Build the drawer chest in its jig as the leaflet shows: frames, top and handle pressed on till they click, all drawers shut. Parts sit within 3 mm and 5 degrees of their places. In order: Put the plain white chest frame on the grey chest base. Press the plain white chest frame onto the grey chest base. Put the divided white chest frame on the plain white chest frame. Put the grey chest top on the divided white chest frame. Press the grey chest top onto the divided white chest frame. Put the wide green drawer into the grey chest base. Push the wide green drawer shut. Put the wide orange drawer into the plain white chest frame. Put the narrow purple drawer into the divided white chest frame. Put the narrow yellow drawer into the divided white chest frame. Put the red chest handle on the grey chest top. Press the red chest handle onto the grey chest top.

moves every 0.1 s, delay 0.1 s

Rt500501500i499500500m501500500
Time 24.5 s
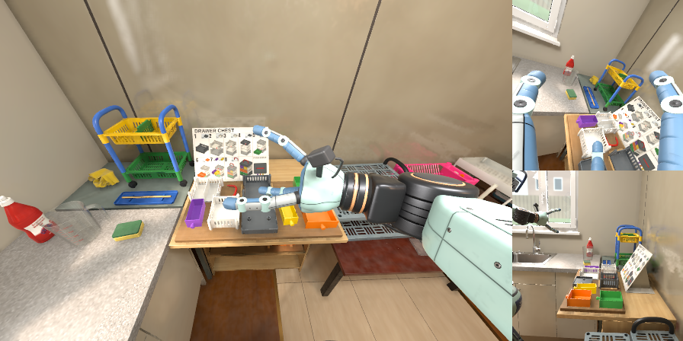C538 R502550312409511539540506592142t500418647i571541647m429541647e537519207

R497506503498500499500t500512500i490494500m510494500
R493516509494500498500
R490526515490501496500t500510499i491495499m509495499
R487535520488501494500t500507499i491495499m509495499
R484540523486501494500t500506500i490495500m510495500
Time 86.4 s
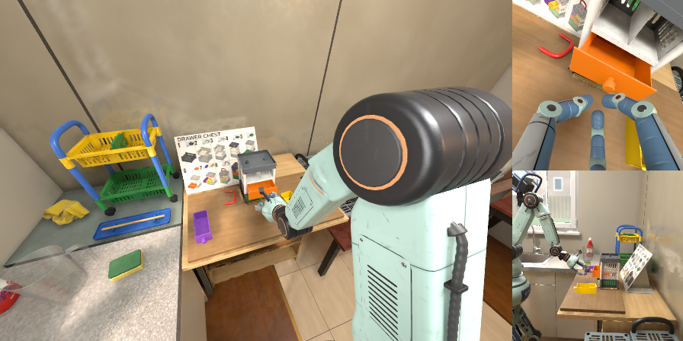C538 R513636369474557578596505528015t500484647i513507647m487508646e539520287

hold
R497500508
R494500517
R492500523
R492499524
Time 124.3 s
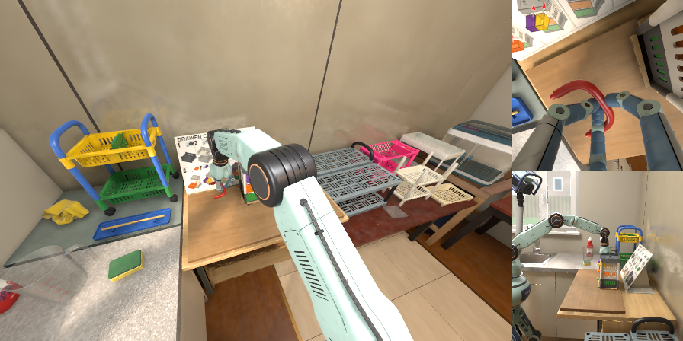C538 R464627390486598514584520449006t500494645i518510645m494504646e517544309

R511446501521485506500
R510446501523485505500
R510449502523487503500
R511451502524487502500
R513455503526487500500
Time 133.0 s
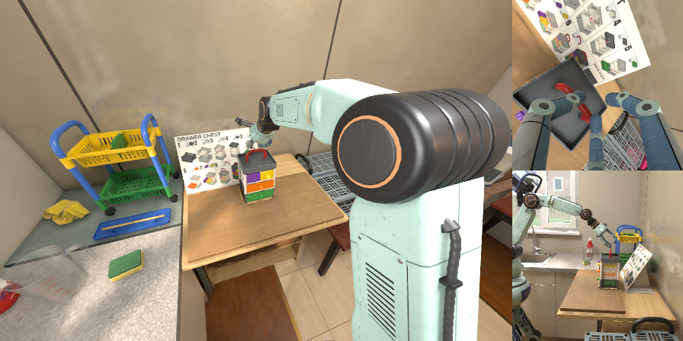C538 R502586409479574564571467562027t500478647i518510647m481510647e540521288

R500499499t500497499i505503500m497503500
R502494492t500483500i515509500m486509500
R505489484t500482500i516509500m485509500
R508489475
R510493469
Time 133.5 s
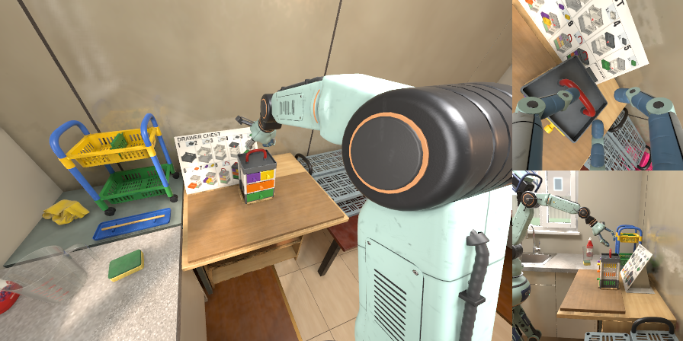C538 R504582403479574564571467562060t500461647i533519647m468519647e542517281

R511494466
R512494465
R511495466
R510495469
R508496475
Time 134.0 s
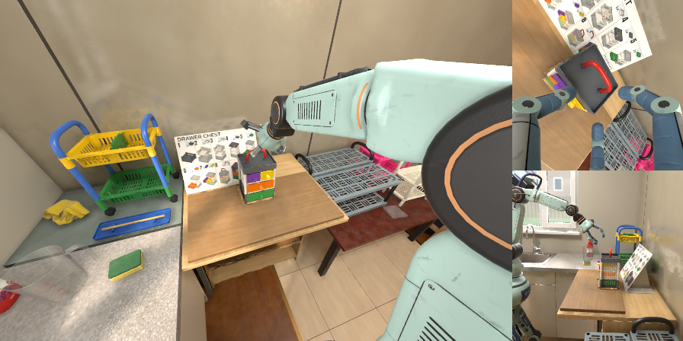C538 R510579384479574564571466562064t500460647i535520647m466520647e547511263

R506498483
R503499491
hold
hold
hold
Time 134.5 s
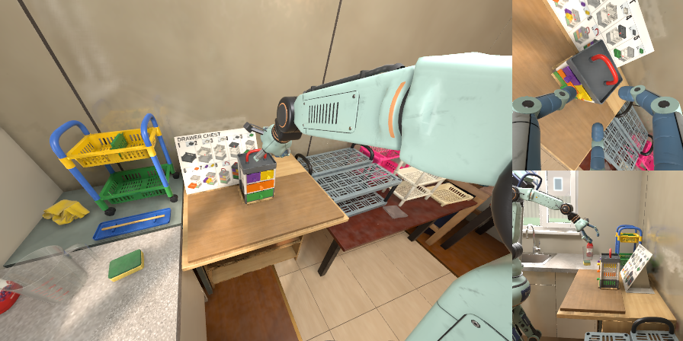C538 R512578379479574564571467562064t500460647i535520647m466520647e548510258

hold
hold
hold
hold
hold
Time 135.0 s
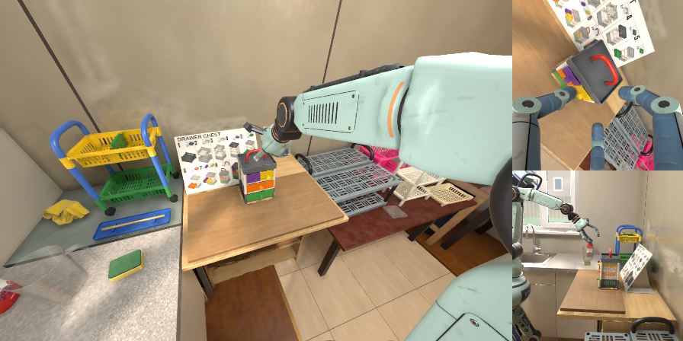C538 R512578379479574564571467562064t500460647i535520647m466520647e548511258

hold
hold
hold
hold
hold
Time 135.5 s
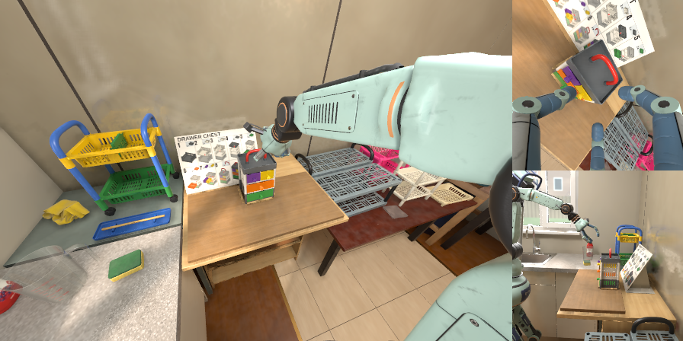C538 R512578379479574564571467562064t500460647i535520647m466520647e548511258

done
